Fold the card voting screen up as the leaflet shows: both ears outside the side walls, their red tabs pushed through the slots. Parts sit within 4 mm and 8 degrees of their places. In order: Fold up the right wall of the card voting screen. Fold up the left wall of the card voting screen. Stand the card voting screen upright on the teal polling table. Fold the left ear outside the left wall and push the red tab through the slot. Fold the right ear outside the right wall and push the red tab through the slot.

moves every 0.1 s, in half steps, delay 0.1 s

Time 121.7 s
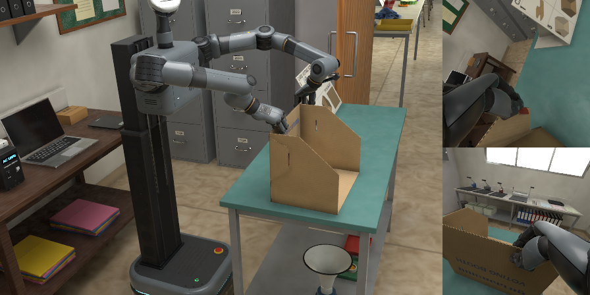C525 R540668657531588537586491449000t517539623i524552625m506552624r487553621e436592608 L577681728495597476555483419000t525452620i524442626m506449623r487446621e540610782

L522504522t493516504i500495499
L524504533t494512503
R502524501 L523502541t495508501
L517502543t498503500
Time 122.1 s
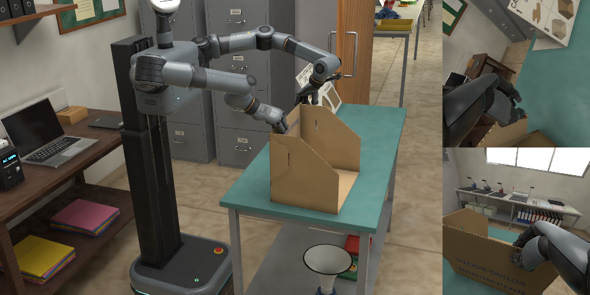C525 R540668657531588537586491449000t517539623i524552625m506552624r487553621e437592608 L581681734495597476555482418016t517470624i525437625m506437625r486437621e539610785

L510502525t500499499
hold
Lt501498500
hold
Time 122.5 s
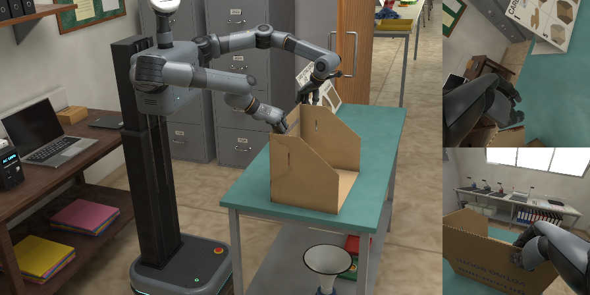C525 R540668657531588537586491449000t517539623i524552625m506552624r487553621e437592608 L582681739495597476555482418017t516470623i525437625m506437625r486437621e539610787

L504504498t501498500i500502500m500501500r500502500
L497502486502504501500t501497499
L493502474502508501500t501490497i500506498m500503499
L498502470500508500500t500497500i500502500m500501500
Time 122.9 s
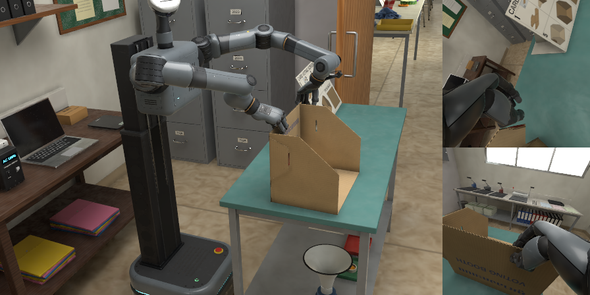C525 R540668657531588537586491449000t517539623i524552625m506552624r487553621e437592608 L581681737494597477553483417013t517468623i525438625m506438625r486438621e539610787

R502524501 L504504472t500493498i500504499m500502499
L510502473t501490497i500505498m500503499
L511502476t500504501i500498500m500499500
L504504479t499509503
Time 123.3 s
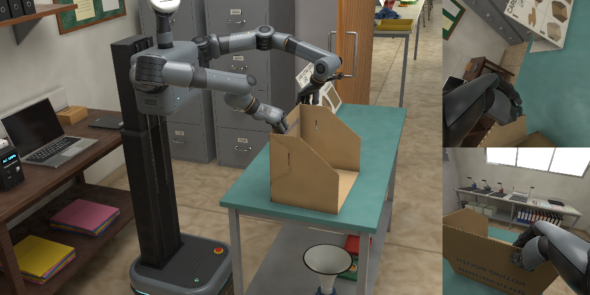C525 R540668657531588537586491449000t517539623i524552625m506552624r487553621e437592608 L581680731494597477551483416000t518458620i524444623m506441623r486439621e540610781

L498504482t499513504m500498501
L493504486t499510502i500498501
L490502486t498507501
L489502488
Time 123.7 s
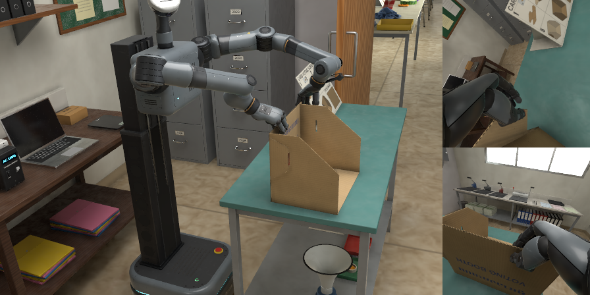C525 R540668657531588537586491449000t517539623i524552625m506552624r487553621e437592608 L579680728494597477551483416014t518469624i525439624m506439624r486439621e540611780

L488502485t498498500i500502500m500503500r500504500
L494504487t500497500i500505500m500505500r501506500
L499502490i500503500m500505500
L501502491i500501500m500505500r501506500
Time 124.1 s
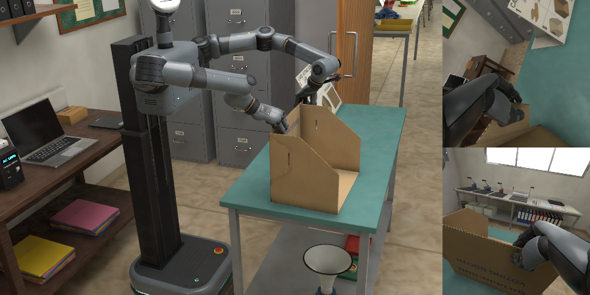C525 R540668657531588537586491449000t517539623i524552625m506552624r487553621e437592608 L577680726494597477551483416011t517469624i525439625m506443625r487444621e540610779

Li500500499m500505500r500505500
Lt501485496i499510497m500503498
Lt503472489i498518493m500505496r500501499
Lt505464482i498523490m500507495
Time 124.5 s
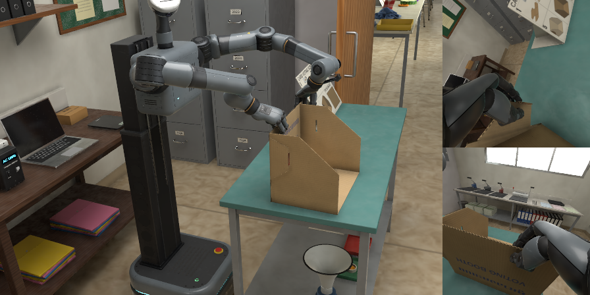C525 R540668657531588537586491449000t517539623i524552625m506552624r487553621e437592608 L577680725494597477551483416002t517463623i525441625m506447624r487448621e540610779

Lt504470484i498521491
Li498523490r500501500
Lm500505498
hold
L503502502
hold
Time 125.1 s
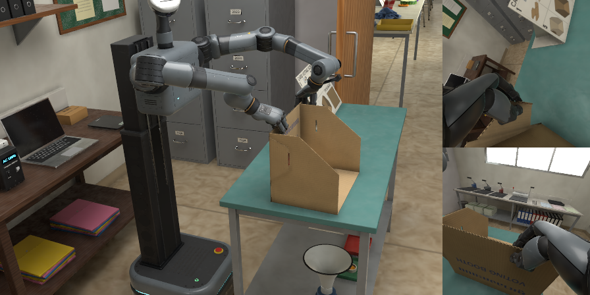C525 R540668657531588537586491449000t517539623i524552625m506552624r487553621e437592608 L577680725494597477552483416000t518460622i525442625m506450622r487449621e540611779

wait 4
Lt502478490i499517493m500503498
L507504504t501492497i500506498m500501499
L509506508t500501500i500499500m500499500r500499500
L517506514t500501500m500498500r500498500
L526506522t500500499i500498500m500497500r500497500
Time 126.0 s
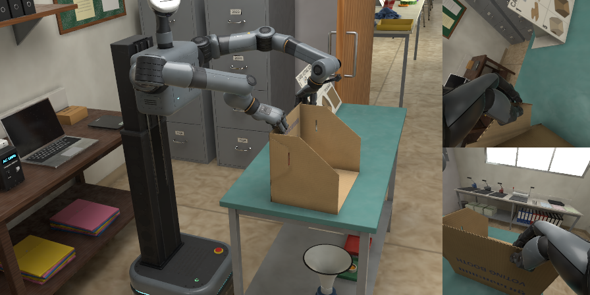C525 R540668657531588537586491449000t517539623i524552625m506552624r487553621e437592608 L578681727494597477551483416001t517462622i525441625m506448622r487448621e540611779

L527504528t500502500i500497500m500498500r500497500
L528502533t501504500i500495500m500494501r499494500
L524502540t501505500i500497500m500492501r499491500
L519502541t500505501m500492502
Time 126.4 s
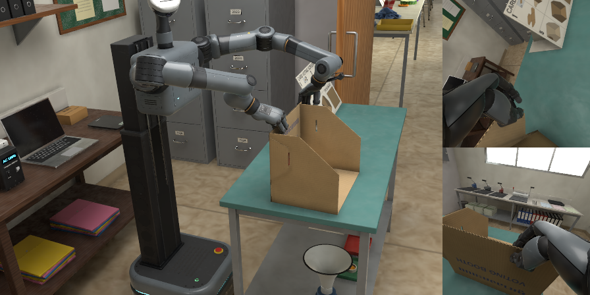C525 R540668657531588537586491449000t517539623i524552625m506552624r487553621e437592608 L583681734494597476551483416010t517466622i525437625m506442623r486442620e540611783

L512502525
Lr500498500
hold
hold
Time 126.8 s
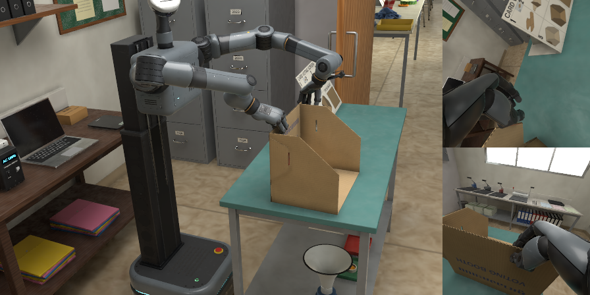C525 R540668657531588537586491449000t517539623i524552625m506552624r487553621e437592608 L584681737494597476551483416016t517470623i525437625m506437624r486437621e539610785

L494506501500506500500t500499500i500501500r500503500
L486508503500512500500t501490497i500505498m500502499
L483510503499514502500t500498500i500502500m500502500r500501500
L486510500501510503500t500494498i500503499r500501500
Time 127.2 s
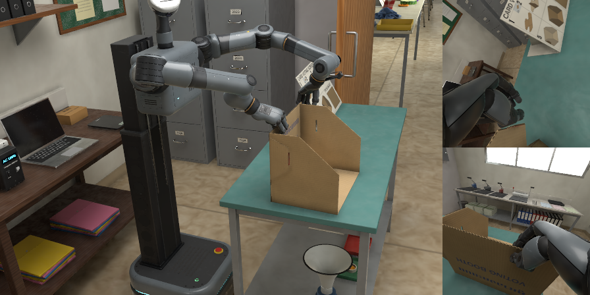C525 R540668657531588537586491449000t517539623i524552625m506552624r487553621e437592608 L580681738492597477545482413008t517464622i525440624m506439624r486440621e539609787

L488506482502492501500t501484494i499509497m500504498e501498496
L491504463500476500500t500502501i500500501m500501500e505500477
L500504457500478500500t500499500i500501500m500501500e504504472
L505504463500488500500t499511504i500494502m500497502r500498500e505512474
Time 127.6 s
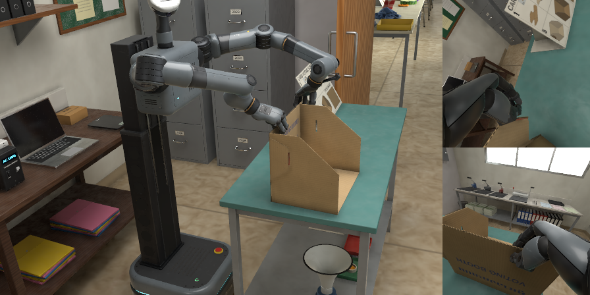C525 R540668657531588537586491449000t517539623i524552625m506552624r487553621e437592608 L578682732495597476554483418003t518460621i524442624m506441624r486440621e539610784

L503502473t499509503m500498501e505510482
L494504480t498510503e502500489
L489504481t496511502i500499500
L485504478t495505502i500503500m500503500r500502500
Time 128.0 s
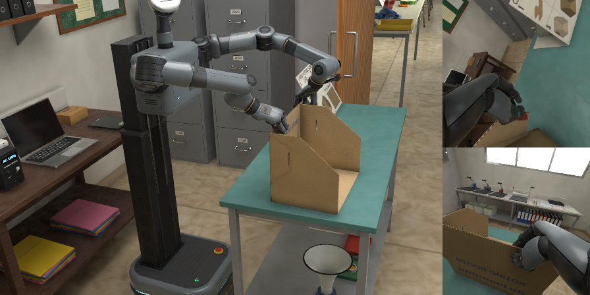C525 R540668657531588536586491449000t517539623i524552625m506552624r487553621e437592608 L578682729496597476556482419007t522463623i525439625m506439625r486438621e540610782

L492502480t496498501i500505500m500505500r500504500
L497502486t498494500m500505500
L500502493t499499499i500501500m500505500r500504500
Lm500505500r500504500
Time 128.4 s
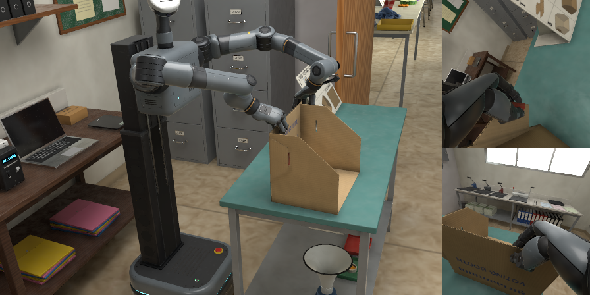C525 R540668657531588537586491449000t517539623i524552625m506552624r487553621e437592608 L576682727496597476556482419007t517465624i525439626m506444625r486442621e540610781

Lt500491497i499507498m500501499r501506500
Lt502477492i499515495m500504497r501506500
Lt504465485i498522491m500507495
Lt504466483i498524489m500508496r500502500
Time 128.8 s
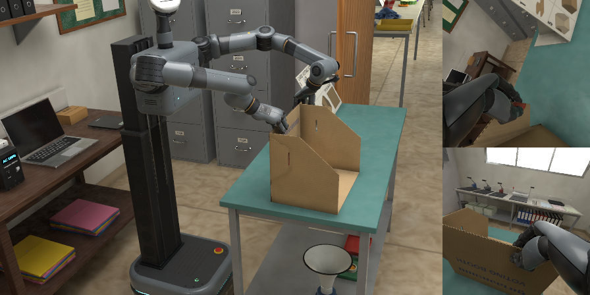C525 R540668657531588537586491449000t517539623i524552625m506552624r487553621e437592608 L576682726496597476556482419000t518460623i525440625m506448622r487449621e540610781

Li498525488
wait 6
Lt502475488i498520492m500505497
L504504501t500491497i499507498m500502499
L507506507t500501500i500499500m500499500r500499500
L514506514t500501500i500499500r500498500
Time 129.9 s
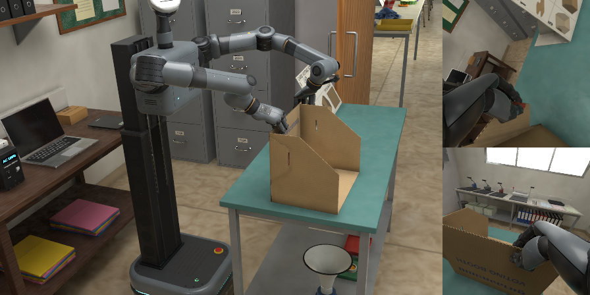C525 R540668657531588537586491449000t517539623i524552625m506552624r487553621e437592608 L576682726495597476556482419000t518461623i525439626m506448623r487449621e540610781

L522506522t500501500i500498500m500498500r500497500
L525504528t500502500i500497500m500497500r500497500
L525502535t500506500i501494500m500493500r499493500
L520502539t499506500i500497500m500492501r499491500
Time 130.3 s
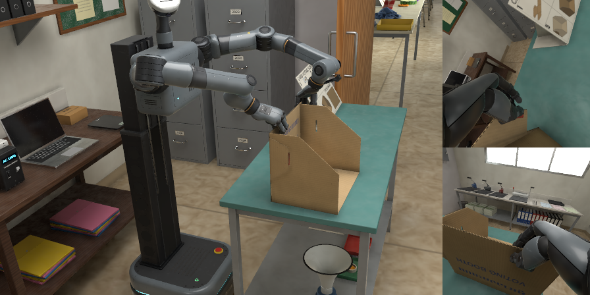C525 R540668657531588537586491449000t517539623i524552625m506552624r487553621e437592608 L579682731495597476556482419005t518463623i525437625m506445623r487446621e539610783

L515502539t499505500i500500499r499492500
L511502524
L506502509i500502499m500498501
Li500501500
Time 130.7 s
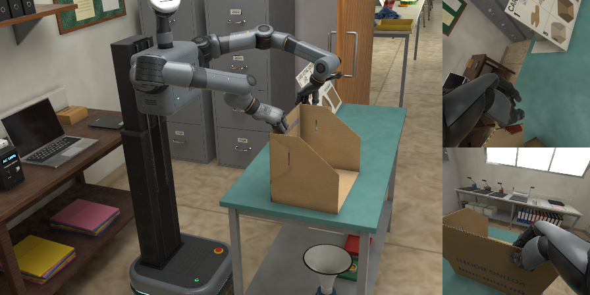C525 R540668657531588537586491449000t517539623i524552625m506552624r487553621e437592608 L581682738496597476556482419015t517468623i525436625m506439624r486438621e539610787

hold
hold
L503464495t500505500i500496500m500496500r500496500
L500428486503502499500t500510500i501491500m500490500r499490500
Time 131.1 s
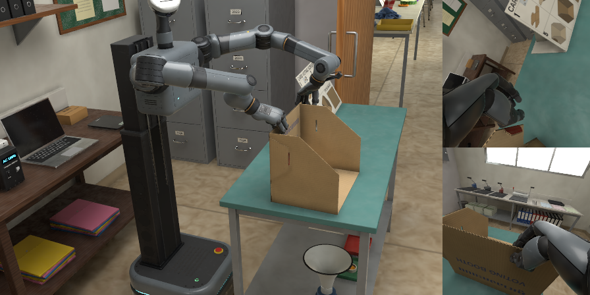C525 R540669657531588537586491449000t517539623i524552625m506552624r487553621e437592608 L581679738495597476556482419017t517469623i525436625m506437625r486436621e539609787

L490426467506510492500t500515500i501486500m500485500r499489500
L479444448508522484500t500518500i502483500m500484500r498483500
L474454435510526481500t500519500i502482500m500482500r498482500
L471460431510528481500t500519500i502482500m500482500r498480500
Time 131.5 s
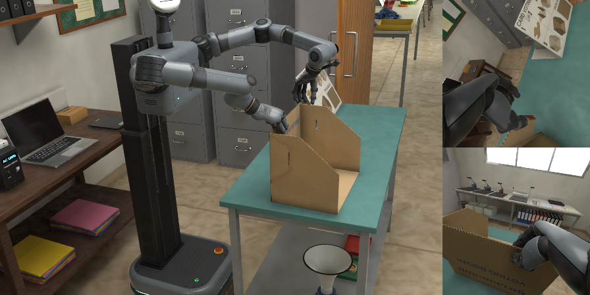C525 R540668657531588537586491449000t517539623i524552625m506552624r487553621e437592608 L577665729503598481543482411054t517489624i527418625m506418625r484418621e538601784

L471464431510526481500t500518500i502483500m500481500r499484500e496460455
L470464430512526479500t500515499i501486500m500485500r499485500e492450447
L470464430512528479500r499491500e489452445
L473466436509526482500i500496500r499494500e484452444
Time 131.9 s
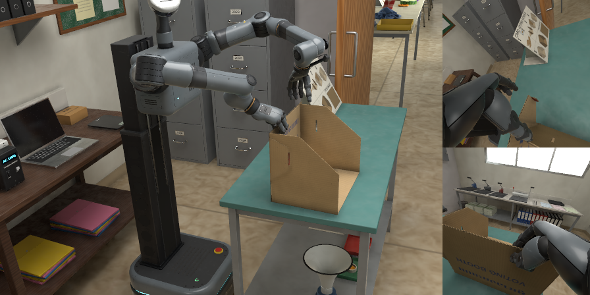C525 R540669657531588537586491449000t517539623i524552625m506552624r487553621e437592608 L570657715515598487521484403093t517508623i529398625m506398625r483399621e537592773

L484480458507516490500r500498500e487466462
L498494484502504497500
R503524499 L506502499500500500500
hold
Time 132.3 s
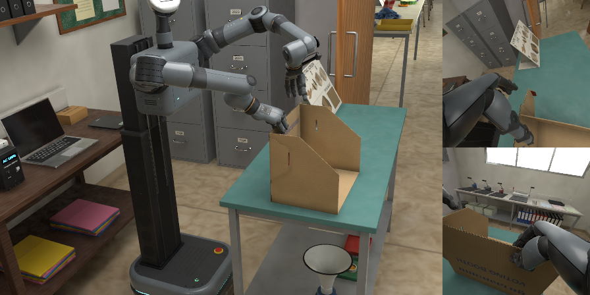C525 R540668657531588537586491449000t517539623i524552625m506552624r487553621e437592608 L568654710520597489514486402095t517509623i529399625m506397625r482397621e535587768

L506504499
hold
hold
hold
L504540501
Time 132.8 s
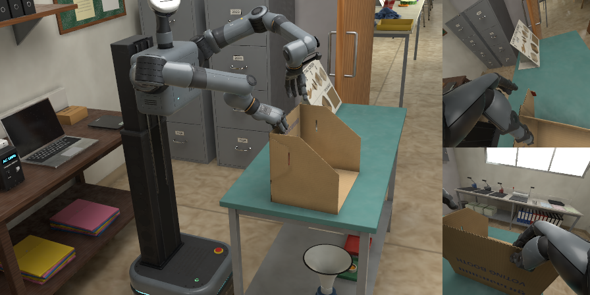C525 R540668657531588537586491449000t517539623i524552625m506552624r487553621e437592608 L568654710519597489514486402095t517509623i529399625m506397625r482397621e535587768

L504576501
L504592501
L504584501500502500500
L505556503500514500500
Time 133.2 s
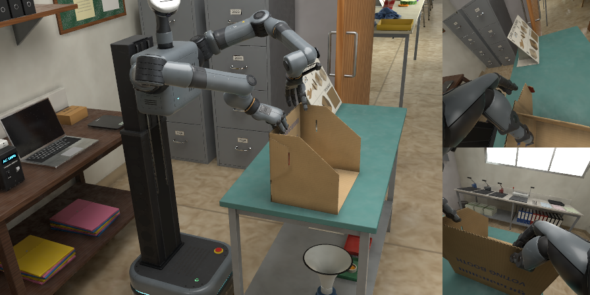C525 R540669657531588537586491449000t517539623i524552625m506552624r487553621e437592608 L568669710519597489514486402095t517509623i529399625m506397625r482397621e537595767

L504524505499526502500
L506508506500532500500
L507502504500534500500
L510502499500532500500
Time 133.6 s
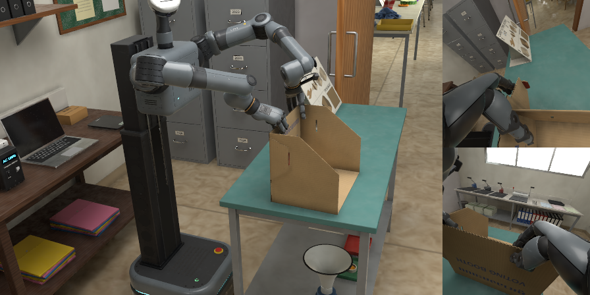C525 R540668657531588537586491449000t517539623i524552625m506552624r487553621e437592608 L568674711517597485494486401095t517509623i529399625m506397625r482397621e537594771

L512502496502530501500
L515502495502528501500t499500500
L515502495500528500500i500498499
L514502493498528499500i500497499
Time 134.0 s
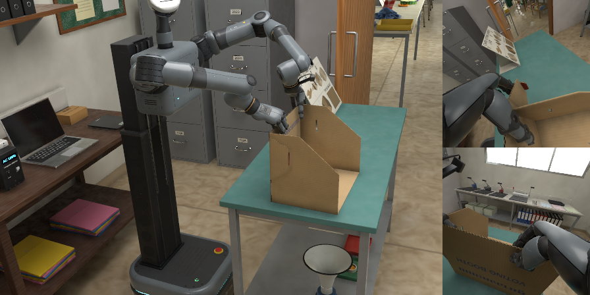C525 R540668657531588537586491449000t517539623i524552625m506552624r487553621e437592608 L569673711513598483474487404095t518510623i529399625m506397625r482397621e537593773

L513502492500528500500
L512504489500530500500
L512504489500530500500t499493501m500502499r500502500
L512504486500526500500t499491501i500499500m500504500r500504500
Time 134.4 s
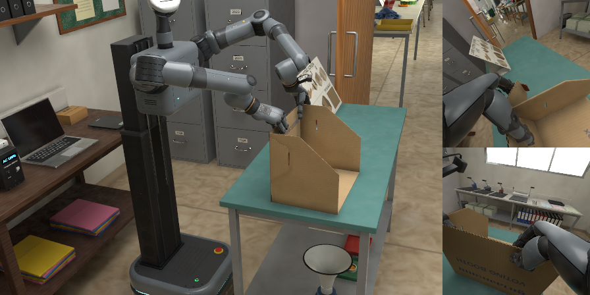C525 R540668657531588537586491449000t517539623i524552625m506552624r487553621e437592608 L571673709510598480454487412096t517510623i529397625m506397625r482397621e536592775

L514504483500520500500m500505500r500504500
L519504482500506500500t499495500m500506500r500505500
L525506483503494499500t500496500m500505500r500505500
L528508483503488499500t500496500m500505500r500505500
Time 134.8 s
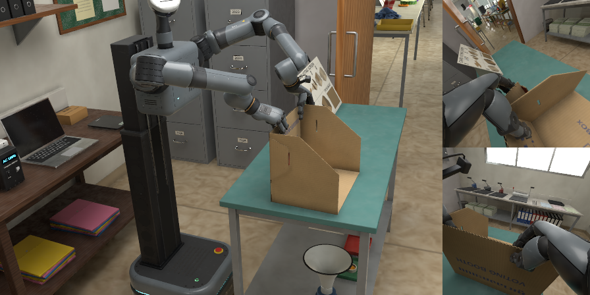C525 R540668657531588537586491449000t517539623i524552625m506552624r487553621e437592608 L573673707508598479446487417085t517501624i529396624m506402625r483401621e537592775

L527506482501488498500t500496500m500505500r500505500
L518504488500492500500t500495500m500505500r500505500
L509504494t500496500m500505500r500505500
Lt500496500m500505500r500505500
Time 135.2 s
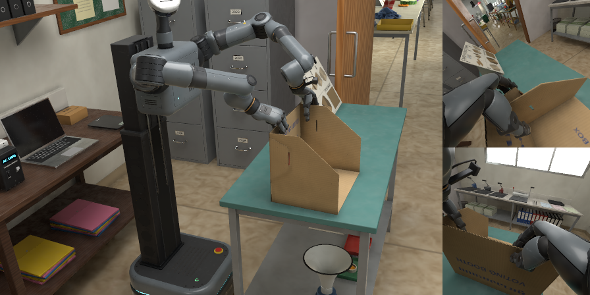C525 R540668657531588537586491449000t517539623i524552625m506552624r487553621e437592608 L577674704510598481452488413077t517496624i529396624m506409624r483408621e537594769

Lt500496500m500501500r500505500
Lr500505500
Lt500497500m500499500r500505500
Lt500497500r500505500
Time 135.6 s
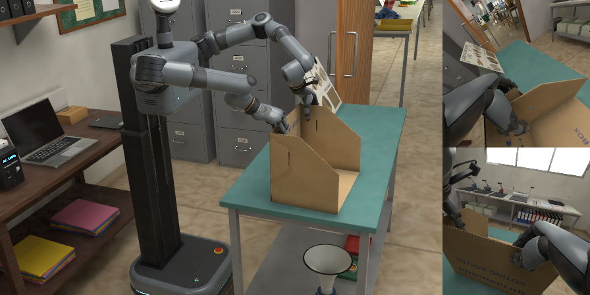C525 R540668657531588537586491449000t517539623i524552625m506552624r487553621e437592608 L577674704510598481453488413072t517491624i529396624m506410624r484414621e537594769

Lt500497500r500505500
Lt500497500r500505500
Lt500497500r500505500
Lr500505500
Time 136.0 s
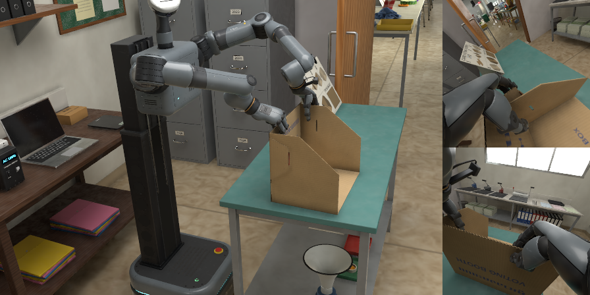C525 R540668657531588537586491449000t517539623i524552625m506552624r487553621e437592608 L577674704510598481453488413069t517488624i529396624m506410625r484420621e537594769

Lt500498500r500505500
Lt500498500r500501500
Lt500498500r500499500
Lt500498500r500499500
Lt500498500
Lt500498500
Lt500498500
hold
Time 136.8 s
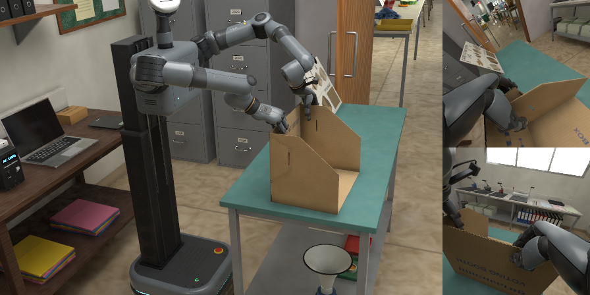C525 R540668657531588537586491449000t517539623i524552625m506552624r487553621e437592608 L577674704510598481453488413064t517483624i529396624m506410625r485422621e537594769

Lt500498500
hold
hold
Lt500498500
hold
hold
Lt500499500
Lt500499500
hold
Lt499499500
Lt499498500
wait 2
Lt500498500
hold
Lt500498500
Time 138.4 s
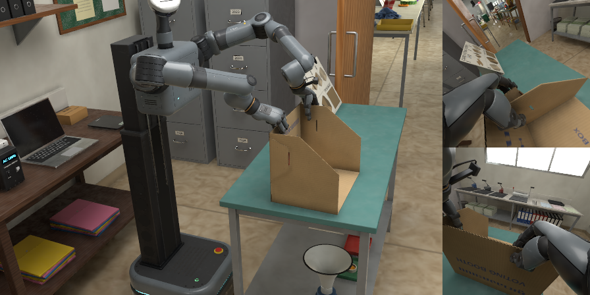C525 R540668657531588537586491449000t517539623i524552625m506552624r487553621e437592608 L577674704510598481453488413058t517477624i529396624m506410625r485422621e537594769

hold
Lt500498500
Lt500498500
hold
Lt500498500
hold
Lt500498500
Lt500498500
hold
Lt500498500
hold
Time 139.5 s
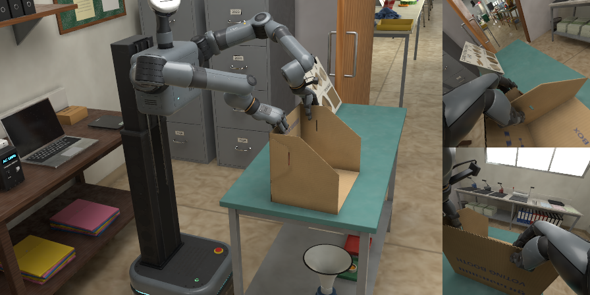C525 R540668657531588537586491449000t517539623i524552625m506552624r487553621e437592608 L577674704510598481453488413052t517471624i529396624m506410625r485422621e537594769

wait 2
Lt500499500
hold
Lt500504500i500502501r499492500
Lt501492497i499510503m500504500r499488500
Lt502478491i499518504m500508499
Lt504467485i498524504m500512499
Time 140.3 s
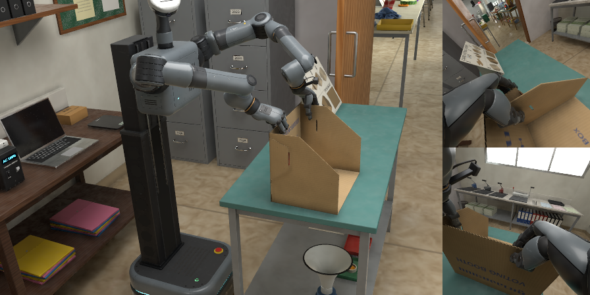C525 R540669657531588537586491449000t517539623i524552625m506552624r487553621e437592608 L577674704510598481453488413039t518463621i528403626m506413624r484412621e537594769

Lt503476488i499519502m500509499r500500499
Lt502487494i499515499m500507499r500505500
Lm500506499
Lt501490496m500505499r500506500
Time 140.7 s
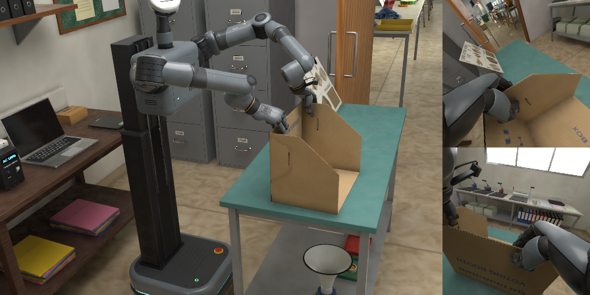C525 R540668657531588537586491449000t517539623i524552625m506552624r487553621e437592608 L577674704510598481452488413009t519447615i526420627m506423623r484414621e537594769

Lt502487495i500508498m500509499r500505500
Lt502481492i499512496m500512498r500505500
L507502504t503481492r500505500
Lt503480491i500507498m500510498r500505499
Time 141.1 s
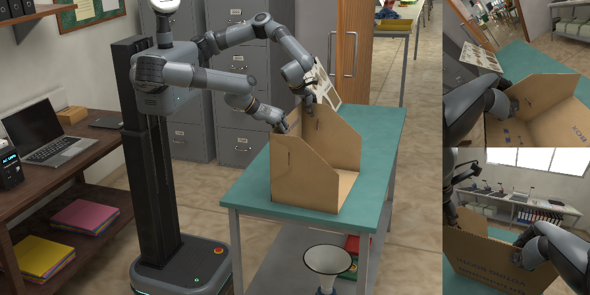C525 R540669657531588537586491449000t517539623i524552625m506552624r487553621e437592608 L577674703510598481452488413002t518445616i526426625m506427623r484419621e537594769

Lt504480489m500511497r500505499
Lt504479488m500512497r500505499
Lt504478487i500509498m500514496r500505500
Li500509498
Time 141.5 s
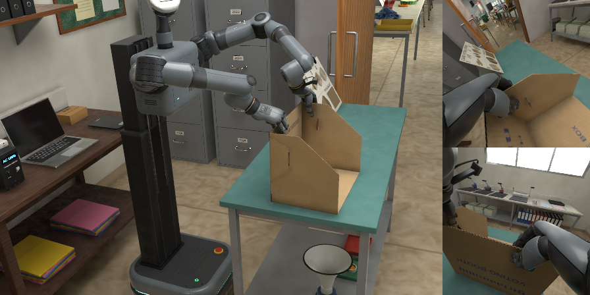C525 R540669657531588537586491449000t517539623i524552625m506552624r487553621e437592608 L577674703510598481452488413001t518443618i526426625m506426624r485425620e537594769

Li500509498r500504500
Rt504530485i498481491m500490495 Lt504480487i500508498m500512496
R501520498t502514495i499491497m500495498r500498499 Lt502491495i500503500m500506499r500501500
R501516498t500499500i500501500m500501500r500501500 L510506507t500500499i500499500m500499500r500499500
R501512498 Lt500501500r500498500
R501506498t499498500i500501500m500501500r500502500 L508504506t500501500i500498500m500498500r500497500
R502476501t499498500i500502500m500502500r500502500 L505476503t500501499i500497500m500497500r500497500e495482504
